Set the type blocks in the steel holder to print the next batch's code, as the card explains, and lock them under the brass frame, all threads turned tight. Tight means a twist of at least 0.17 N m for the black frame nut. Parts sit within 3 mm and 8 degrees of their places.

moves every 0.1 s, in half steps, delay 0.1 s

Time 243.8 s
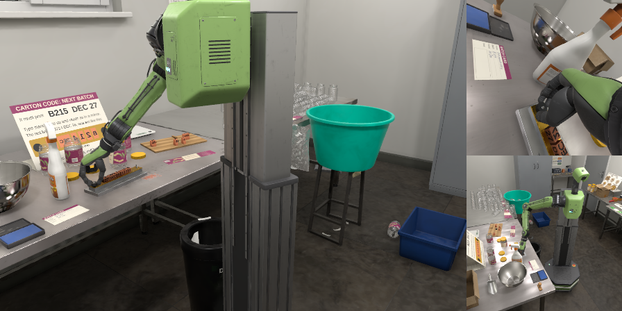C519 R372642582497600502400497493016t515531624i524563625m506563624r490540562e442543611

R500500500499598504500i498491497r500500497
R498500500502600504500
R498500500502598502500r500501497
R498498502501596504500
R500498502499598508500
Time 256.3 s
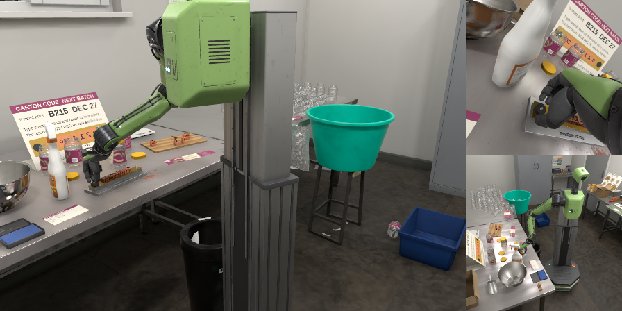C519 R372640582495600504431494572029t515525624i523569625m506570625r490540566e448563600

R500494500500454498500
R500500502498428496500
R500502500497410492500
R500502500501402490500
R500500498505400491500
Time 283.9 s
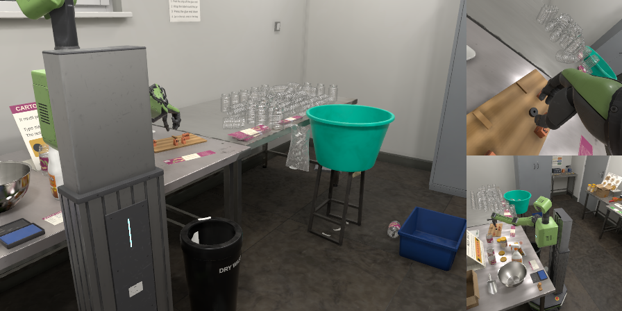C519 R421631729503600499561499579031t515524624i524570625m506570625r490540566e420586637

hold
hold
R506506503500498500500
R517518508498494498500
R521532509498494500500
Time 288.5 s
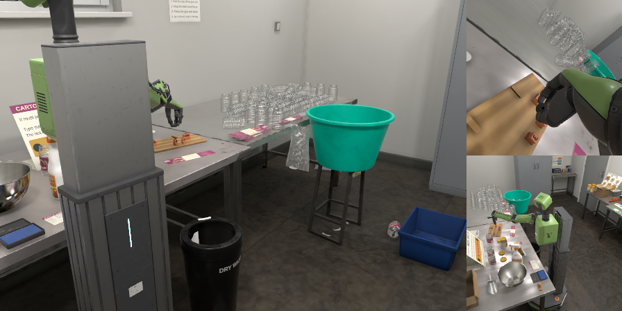C519 R424625731504600498558500582017t515530624i524561625m506562625r490543556e420576638

R500454498e500456500
R500456498e500456500
R500456498e500456500
R500454500e500454500
R500454500e500456500
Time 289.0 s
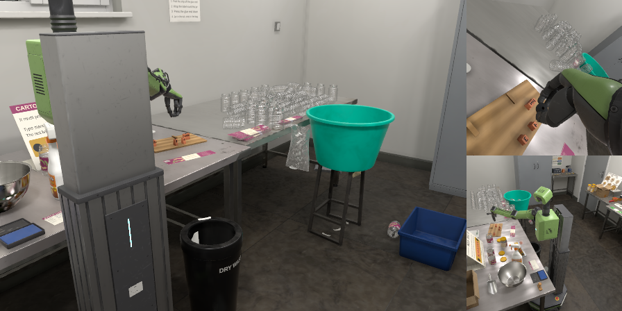C519 R425612731504600497558500582017t515530624i524561625m506562625r490543556e420563638

R500458500e500458500
R500458498e500458500
R500454498e500456500
R500454498e500456500
R500456500e500456500
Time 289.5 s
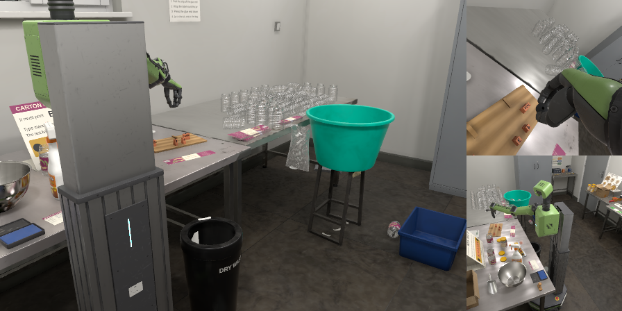C519 R424600731504600497558500582017t515530624i524561625m506562625r490543556e420551638

R500464500e498458500
R500474500e498464500
R500486498m499490496e500482498
hold
hold
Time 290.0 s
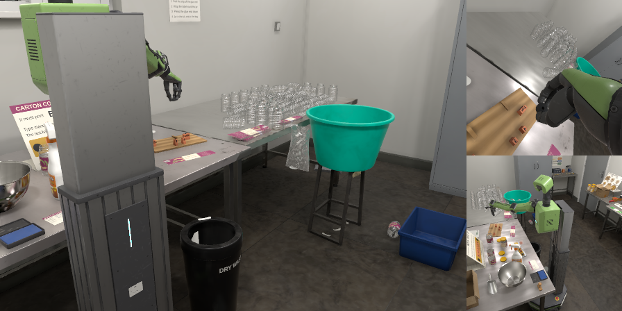C519 R425593731504600498558500582017t515530624i524561625m506562625r490543556e420542638

hold
hold
R500508482498504496500
R502518466495506491500
R503524459498502486500
R503522457504496481500
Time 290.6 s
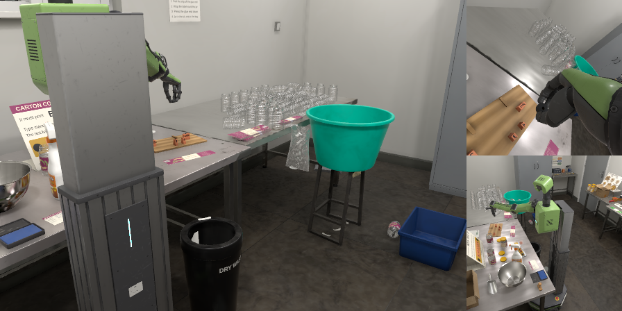C519 R425595728507600496559499580016t515530624i524561625m506562625r490543556e422546636

R501522458508486481500
R501520458512480480500
R501520460514476482500
R499520462514472484500
R499520464515470488500
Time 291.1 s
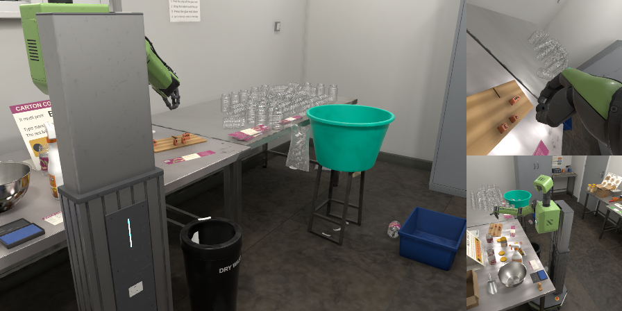C519 R426601717524597507547482587016t515530624i524561625m506562625r490543556e437559625

R499522462513468488500
R501524458509468491500
R500526454507468491500
R501532447503466494500
R503534441499464494500
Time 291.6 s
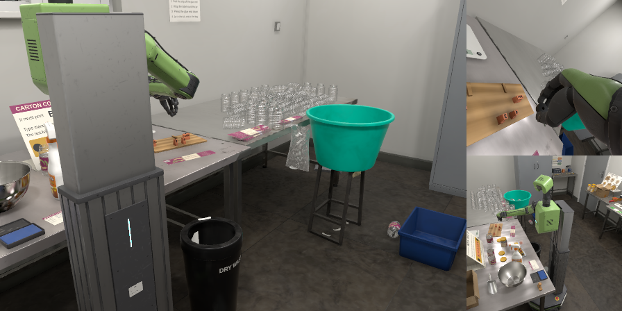C519 R427606706529592525517469593016t515530624i524561625m506562625r490543556e457558615

R504540433496466497500
R505544425490466499500
R506550419484468502500
R507552414480472505500
R511552412477480507500
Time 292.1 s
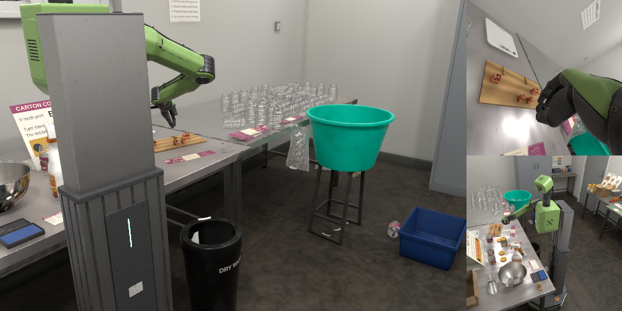C519 R429616688523593528486474596016t515530624i524561625m506562625r490543556e473542611

R513552410473486509500
R513548412472492514500m500490495
R514544420472498516500
R512536436478504515500
R510526452483506512500
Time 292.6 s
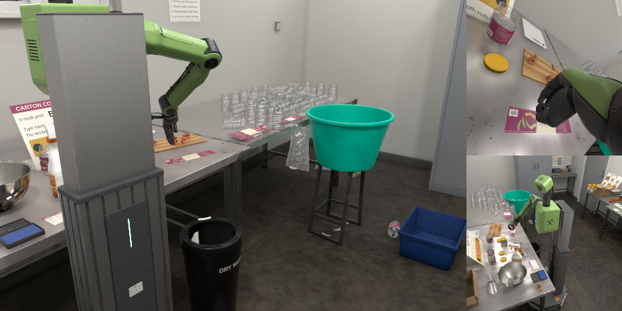C519 R431630665510599508476495597016t515530624i524561625m506562625r490543556e477530612

R508516467487506510500
R503510479491504507500
R503506490
R501502496
hold
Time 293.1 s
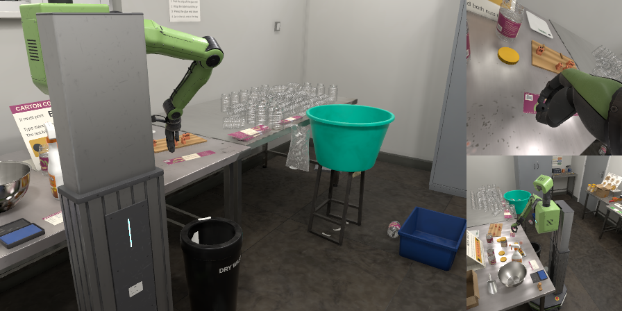C519 R432634656502600498480503598016t515530624i524561625m506562625r490543556e479529611

hold
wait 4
R498500502
hold
hold
hold
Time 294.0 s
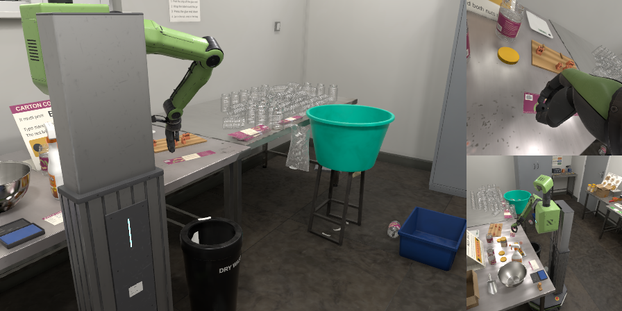C519 R432634657502600498480502598016t515530624i524561625m506562625r490543556e479529611

B496500503
B485500513
B469499526
B456499537
R503496494 B447498543
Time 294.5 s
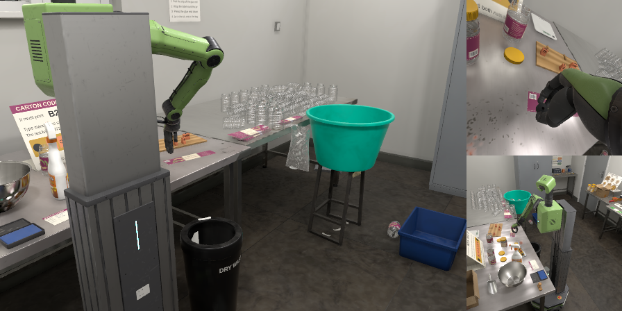C519 R431635653503600498475503597016t515530624i524561625m506562625r490543556e480529610

B444498547
B446498545
R496502502500500500500 B455498538
B468499527
R498502502 B484500513
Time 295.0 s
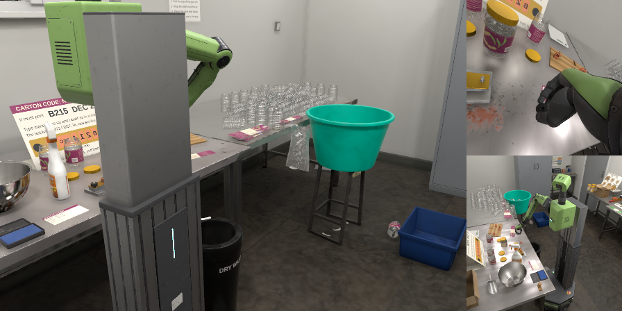C519 R431634639502600499460502591016t515530624i524561625m506562625r490543556e486529605

B494500509
B494500520
B489499538
R500496498 B484499554
B481499562
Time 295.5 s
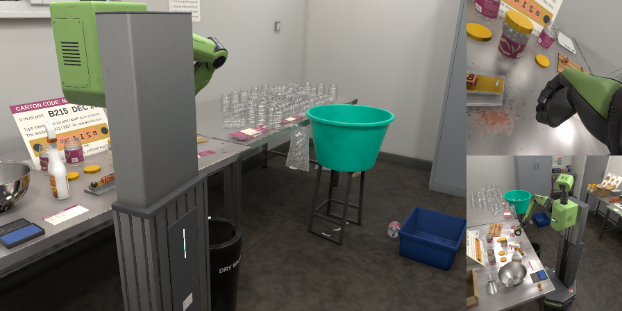C519 R423635637503600499452502587016t515530624i524561625m506562625r490543556e483529606

B480499563
B481499558
B485499547
B490499532
hold
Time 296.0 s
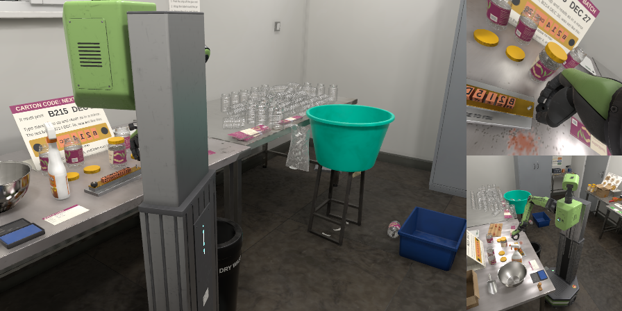C519 R402634629503600499435502576016t515530624i524561625m506562625r490543556e466529611

R500502500
hold
hold
hold
hold
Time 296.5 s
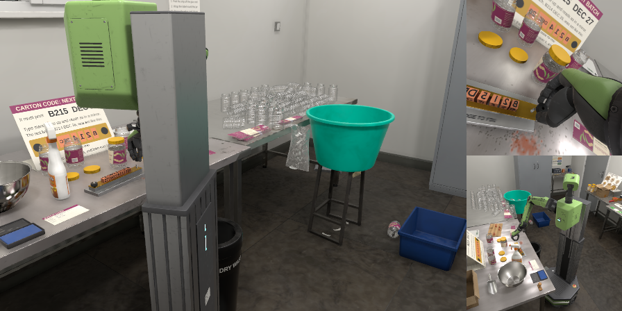C519 R402634628503600499434502575016t515530624i524561625m506562625r490543556e465529611

R498504500502498502500
R496508499
R496510499502498502500
R496510499502498502500
R496508497502498502500
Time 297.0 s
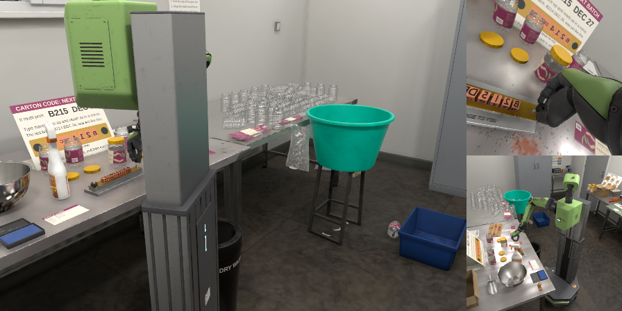C519 R401636628501600501433500574016t515530624i524561625m506562625r490543556e467533609

R494506497502498502500
R496506497
R496504499500498502500
hold
hold
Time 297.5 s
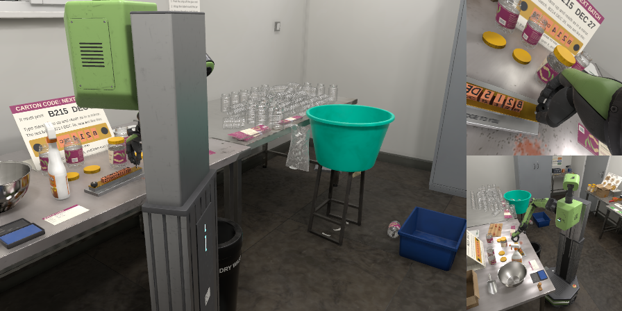C519 R400638628500600502432499573016t515530624i524561625m506562625r490543556e470538606

hold
R500502498
R500504498500498500500
R500504500500496500500
R500504500500494500500
R500506500502494500500
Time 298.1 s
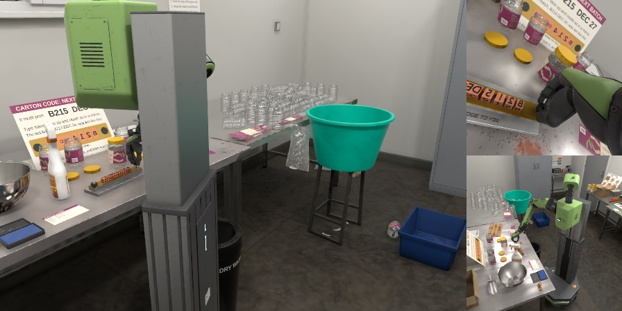C519 R400638627500600502430499571016t515530624i524561625m506562625r490543556e470539605

R500506500502494500500
R500504500500494500500
R500504500
R500504500500496500500
hold
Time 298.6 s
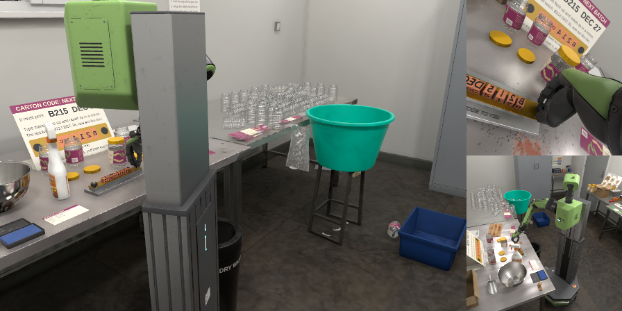C519 R400640627500600502427498568016t515530624i524561625m506562625r490543556e471541604

hold
R500504500500496500500
R500508500500492500500
R500508500
R500506500500500502500
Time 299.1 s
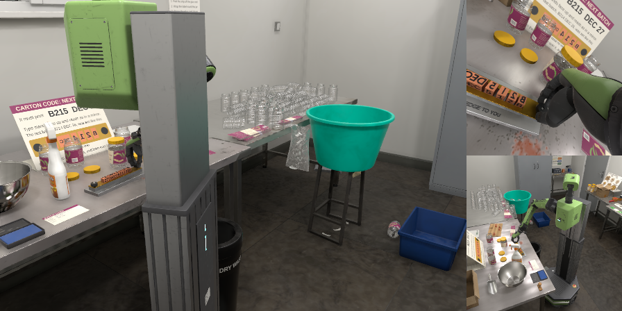C519 R400641627499600503424498565016t515530624i524561625m506561625r490543556e472542603

R500504500500510502500
R500504502500520502500
R500504502500536502500
R500502500500552502500
R502502500502568504500
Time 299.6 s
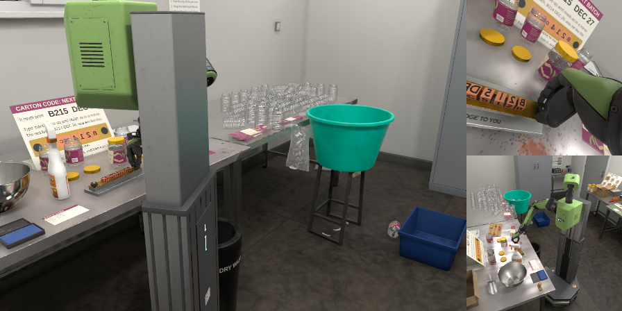C519 R400641627498600503438497578016t515529624i524560625m506561624r490543556e472545601

R502502500502580504500
R502500500502584504500
R500500500502586504500
R500500500502586504500
R500500500502586504500
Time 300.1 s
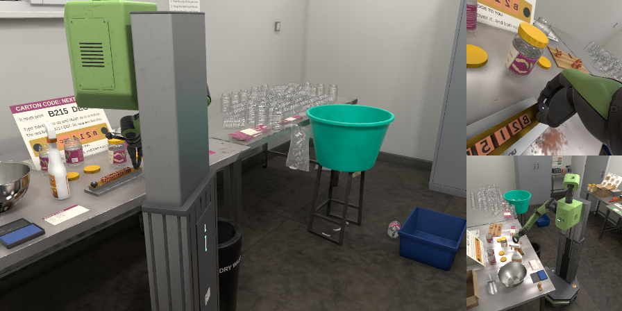C519 R400641627498600506506494600016t514530624i524561625m506562625r490543556e469563591

R502500500505586505500t503515496m500489495
R502500500507586509500
R502500498511584511500
R501500496515582510500
R499500496517570510500
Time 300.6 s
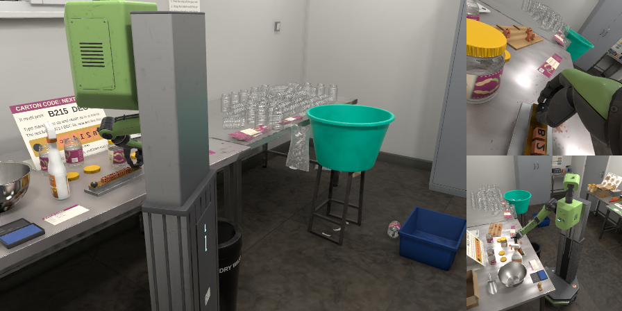C519 R400641627497599514574492566016t515530624i524561625m507562625r490543556e453577583

R500500498515552508500
R500500498511530505500
hold
hold
R500498502498490498500t501511497i499494498m499492497
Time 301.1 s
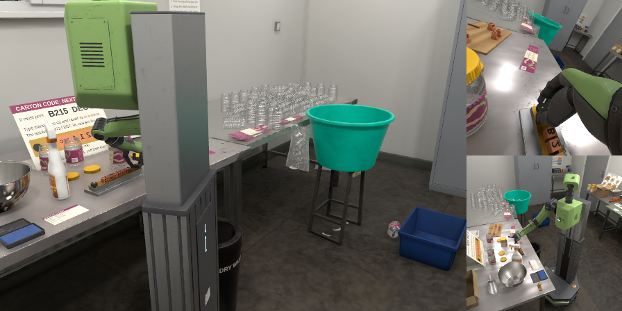C519 R400641627499597524592492539016t516530624i524562626m507562624r490543556e444580581

R501498504491474495500t500504499i499498499m500497499
R503496506485442490500t500499500i500501500m500501500
R501496506482412486500t499498500i500502500m501502500
R501496504484396486500t500498500i500502500m500502500
R502498502488392487500i500502500
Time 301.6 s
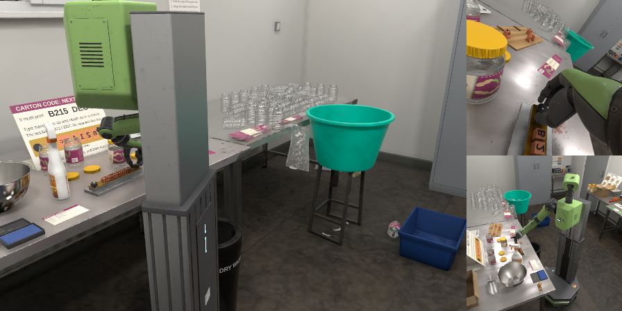C519 R400641627498599511561492579021t516527624i524564626m507564625r490543556e453577584

R502500500495392491500
R500502498495392495500
R500502498496392497500
R500502500496392497500
R500502500495392495500t499501500i500502500r500499503
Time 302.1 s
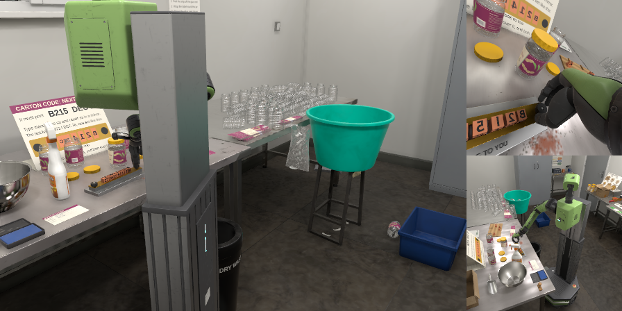C519 R400641627498600505465495594023t516527624i524565626m506565625r490543556e471557594

R500502498499392492500m500501500r500499505
R500500498507392493500r500499505
R502500498516396496500r500499505
R504500498521408503500i499500500r500498504
R506500497521424507500r500499504
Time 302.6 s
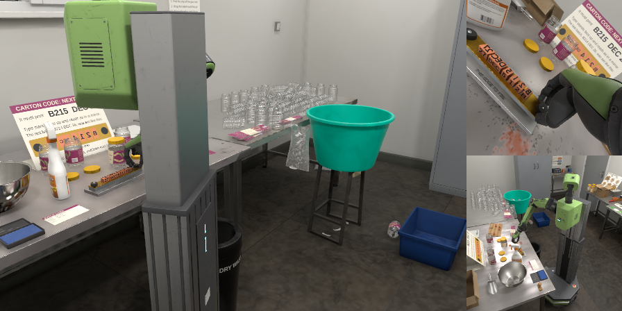C519 R400641627499599511403496523024t515527624i524567626m506566625r490541562e471539605

R504500498515456506500
Rm500501501
hold
R500500500500500500500
hold
hold
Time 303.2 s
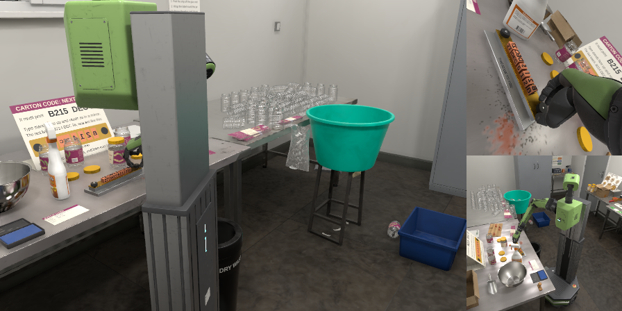C519 R400641627491598518400492495024t515527624i523567626m506567626r490541565e471540605

R500500500498504500500t500503500i500495500m500495500
R500500500496510499500t500504500i500494500m500494500
R498500502492528497500t500504500i500494499m500494499
R496500502485548494500t500501500i500498500m500498499
R496502502481572496500t501507498i499496499m500496498
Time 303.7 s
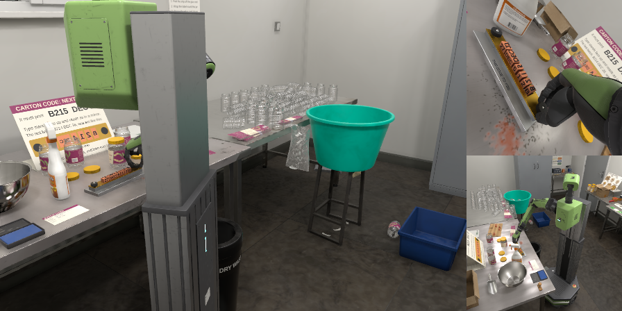C519 R400641627495599514401494510019t515529625i524563626m507563626r490541565e471539605

R499502504482590500500t502514496i499494498m499493497r500500497
R498500502486600504500t502518494i499492497m499492496
R500498502493604507500t502517495m499492497r500500497
R500498500499604508500t502517495i498492498r500500497
R500498500503604506500
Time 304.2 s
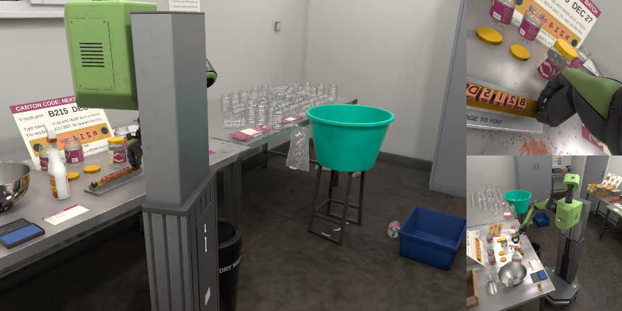C519 R400642627498600503444497583016t515530624i524562625m506562625r490541562e473546601

R500498500504604503500r500501497
R500498502504604503500
R500498502504604503500i499491497r500501497
R500498502505604505500
R502496500511604511500
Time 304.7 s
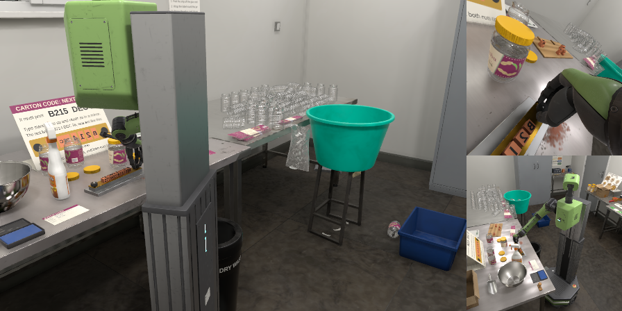C519 R400642627498600507537494593016t514531624i524562626m506562625r490542558e463570587

R502496500516600512500r500501498
R502498498518584512500
R502496498519566510500
R502496500513538504500
hold
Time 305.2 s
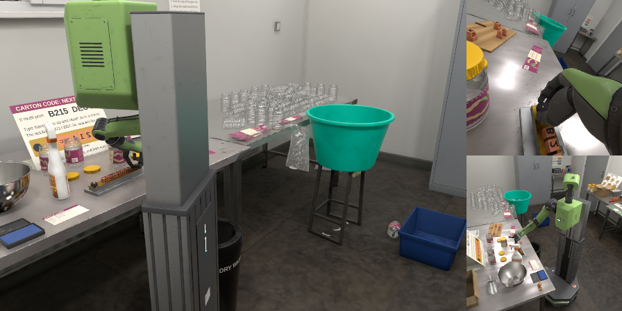C519 R399642627498597523591492540016t515531624i524563626m506563625r490543555e445580581

R502498502502502500500
hold
hold
R502496502498488498500t502512496i499493497m500494498
R502496502491472495500t501504499i500498499m500498499
R502494504485442490500t500499500i500501500m500501500
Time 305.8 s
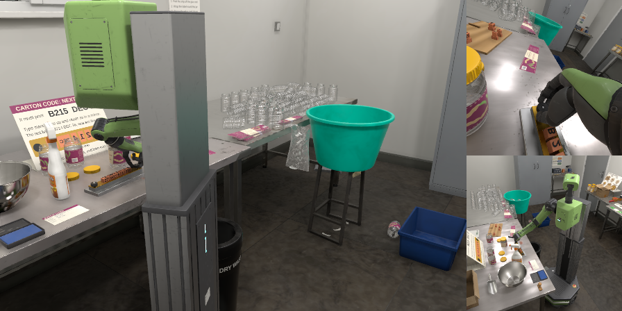C519 R400641627499597523591492541016t514531624i524562626m505562625r490543555e445580581

R501494506480412486500t499499500i500503500m500503500
R501496504484396486500t499498499i500504500m500504500
R502500500488392487500t499499499
R502502498493392491500m500501500
R500502498495390495500
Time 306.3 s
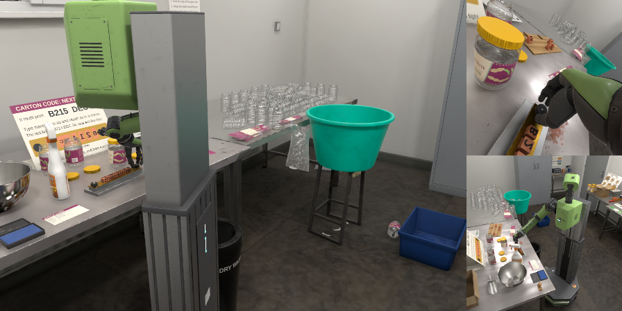C519 R400641628499600508535493593025t515526624i524566625m505566625r490543555e461571587

R500502498496390497500t500501500
R500502498496392497500
R500502498495392495500
R500502498499390492500i500501500r500498504
R500502498507392493500r500497506
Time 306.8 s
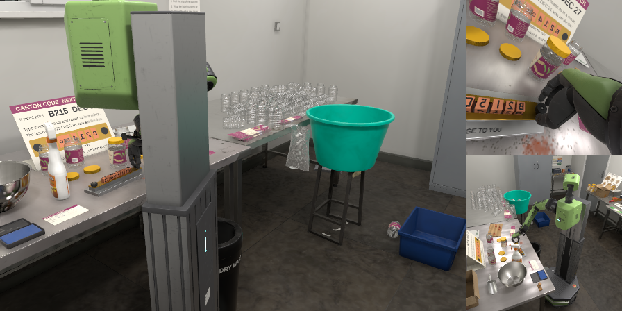C519 R400641627499600503440497580024t514527624i524566625m505566625r490543555e473547600

R501500496514396496500m501501500r501497507
R503500496521406503500r500499506
R506502497521424507500i500499500r500500504
R506500499515456506500r500501503
R502500500
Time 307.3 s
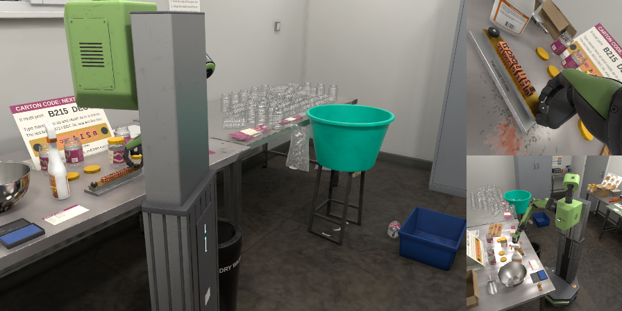C519 R400641627493599516400493502025t515527624i524567625m506567625r490540564e471539605

hold
hold
R500500500498504500500t500503500i500496500m500496500
R500500500496510499500i500495500m500495500
R498500500491528495500t500503500i500495500
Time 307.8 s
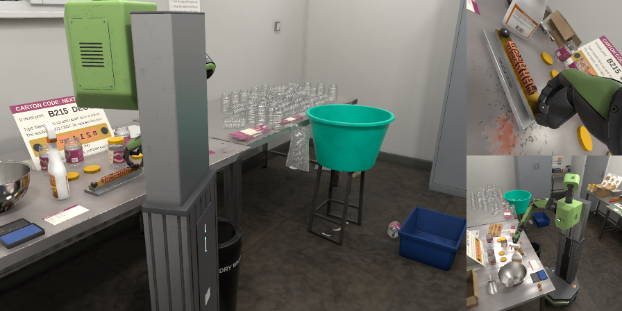C519 R400641627491598517400492496023t515527624i524565625m506566625r490540566e471540605

R496500502485548494500t500503501i499500500m500501500
R496502502481572496500t501502500i499498499m500498499
R498500502480590501500t502509497i499495498m500495498r500500498
R498500502486600504500t503514495i499491497m499492497r500500497
R500500502495604507500t503516495i498491497m499492497
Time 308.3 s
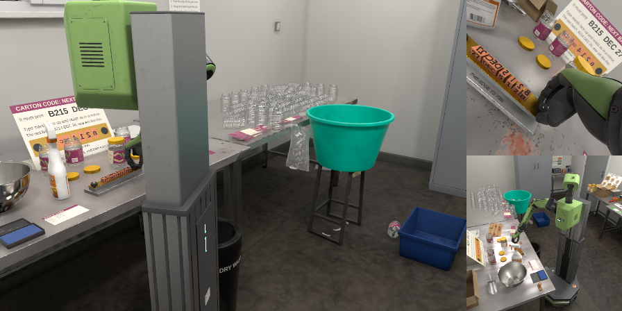C519 R400642627500600505412497547019t514529624i524563625m507564625r490541566e471541604

R500498500501606508500r500500497
R500498500503604506500i498491498r500500497
R500496500504604503500
R500496500502604504500r500500497
R500496502505604505500
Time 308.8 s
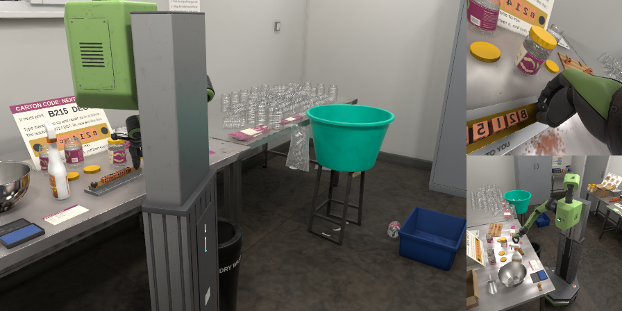C519 R400642627498600505490495599017t515530624i524562626m506562625r490541561e470561592

R500496502507602507500
R500496500511602509500t501515495r500501498
R500496498516600512500
R500496498520586512500
R502496498519566510500r500501499
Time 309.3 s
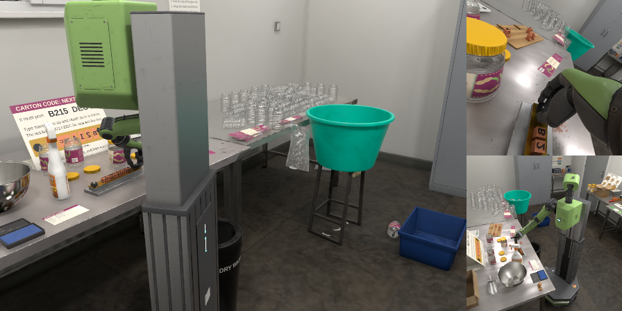C519 R400642627497599514575493566017t514531624i524562626m506563625r490541557e451578583

R502496500513538504500
hold
hold
hold
hold
R500496500498488498500t502508498i499496498m500497499
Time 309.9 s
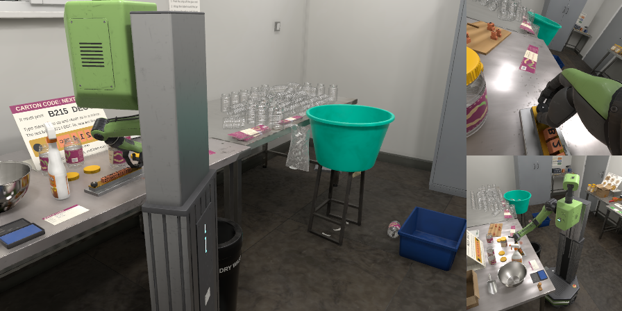C519 R400642627499597524592492538017t513530624i524562626m506562625r490542556e444580581

R500496502491472495500t500501500i500501500m500501500
R502494504485442490500t500499500i500502500m500502500
R501494504482412486500t499498500i500503500m500503500
R502498502484398486500
R502502500488392487500m500501500
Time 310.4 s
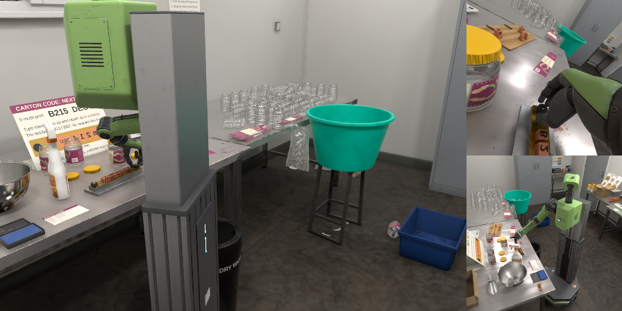C519 R400641628498599513569492572022t514527624i523564626m506564625r490542556e453577584

R500502498493390491500
R500502498495390495500
R500502498496390497500t500501499
R500504498496392497500
R500504498495392493500t500501499
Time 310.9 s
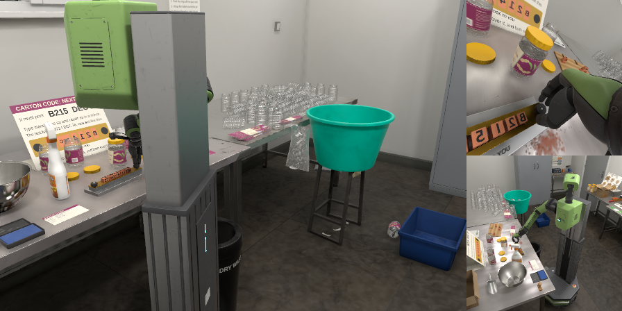C519 R400641628498600505475494597024t513526624i523565626m506565625r490542556e471557594

R500502498499392492500
R500500498507392493500t500501501i500502500r500499503
R501500496514394496500t501501501m500501500r500499505
R505502495521406503500t501500501r500499505
R506502497521424507500r500499504
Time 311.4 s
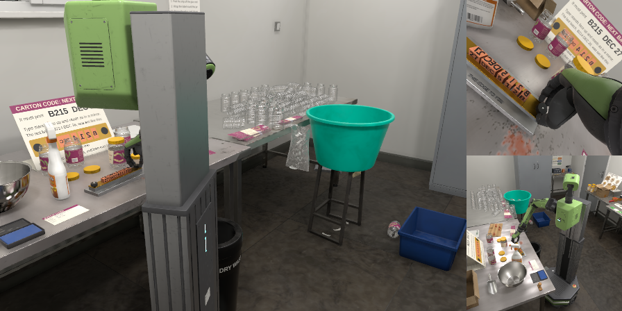C519 R400641627500600509405497532024t514527624i523567626m506566625r490541559e471539605

R504500499513456506500
Rm501500500r500499502
R500500500500498500500i500499500r500500502
Rt501500500r500500502
Rr500500502
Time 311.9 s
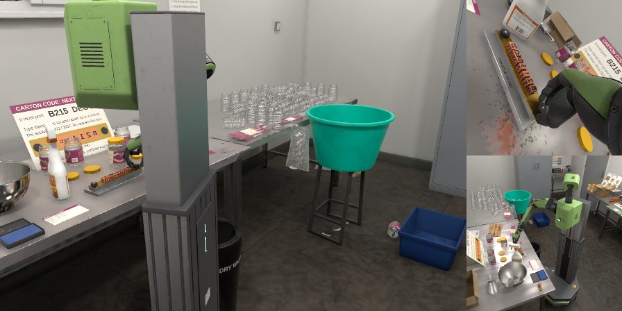C519 R400641627490598517401491495024t514527624i523567626m506566625r490540565e471540605

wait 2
R500500500500504500500t500504500i500494500m500496501
R500500500496510499500
R498500500492528497500t500504500i500494500m500495500
R498502502485548494500t500501500i500497499m500498499
R496502502481572494500t501507498i499495498m500496498r500500499
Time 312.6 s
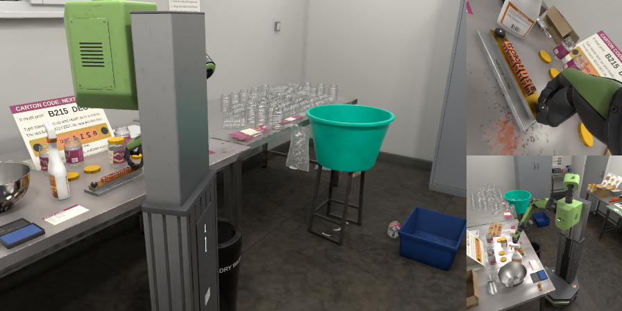C519 R400641627493599515400493505019t515529625i524563626m507564626r490540566e471540605

R499502504482592498500t503514496i499492497m499493497r500500497
R500500502486602504500t503518494i498491497m499492497
R500500500493604509500r500500497
R500500500499604508500i498491497r500500497
R500498500503604506500
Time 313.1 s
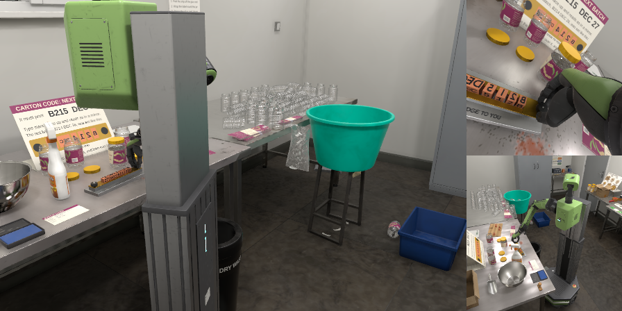C519 R400642627499600502437497577016t514530624i524562625m506562625r490540563e473546601

R500498500504604503500r500500497
R500498500502604504500
R500498502504604503500i498490497r500501497
R500496502505604505500
R502496500511602511500
